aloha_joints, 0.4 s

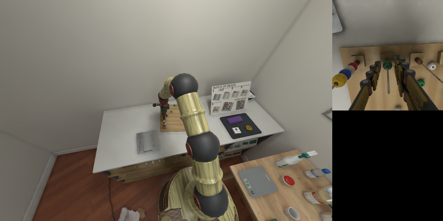R joints -7 41 11 90 0 38 106, 672 77 887, 1 0 -100, 99 -16 1, 31. Torso joints 260. Base. Head -11 51. Camera 55 178 1746, 62 -12 -78, -19 -98 0
[-0.119, 0.714, 0.188, 1.568, -0.002, 0.656, 1.848, 0.23, 0.260, 0.000, 0.000, 0.000, -0.191, 0.882]

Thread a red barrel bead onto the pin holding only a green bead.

[-0.107, 0.707, 0.190, 1.574, -0.001, 0.654, 1.836, 0.27, 0.260, 0.000, 0.000, 0.000, -0.190, 0.882]
